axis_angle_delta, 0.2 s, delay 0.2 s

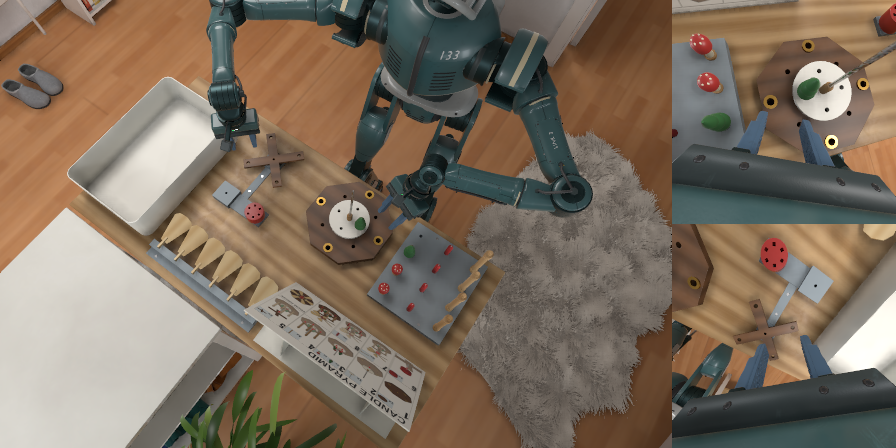R 445 -343 1010, -1 0 -100, 59 -81 -1, 46. L 421 83 919, 42 -28 -87, -54 -84 1, 46. Base. Camera 889 176 2078, -31 -17 -94, -47 89 -1

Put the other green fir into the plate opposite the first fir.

right position: 0.0 0.0 0.0
left position: 0.2 5.8 -0.9; rotation: 0.01 0.02 1.00 26.0
base: 0.0 0.0 0.0
